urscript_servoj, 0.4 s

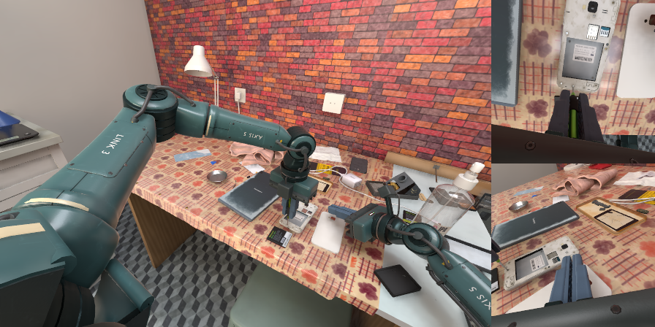R joints 54 14 -60 70 -90 32 -43, 604 93 46, 38 86 -35, 92 -40 0, 1. L joints 107 36 -117 90 -76 73 41, 509 190 59, 1 -1 -100, -14 -99 0, 11. Torso joints 252. Base. Head 35 30. Camera 103 51 455, 71 49 -51, 57 -82 0
servoj([0.9469, 0.2438, -1.0440, 1.2222, -1.5633, 0.5628, -0.7454]) # right
rq_move(252) # right
servoj([1.8728, 0.6288, -2.0458, 1.5759, -1.3242, 1.2714, 0.7121]) # left
rq_move(230) # left
set_torso([0.252])
set_base([0.000, 0.000, 0.0000])
set_head([0.6108, 0.5317])

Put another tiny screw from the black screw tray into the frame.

servoj([0.9484, 0.2433, -1.0439, 1.2211, -1.5629, 0.5640, -0.7446]) # right
rq_move(255) # right
servoj([1.8313, 0.6414, -1.9941, 1.5723, -1.3581, 1.3032, -0.2069]) # left
rq_move(255) # left
set_torso([0.251])
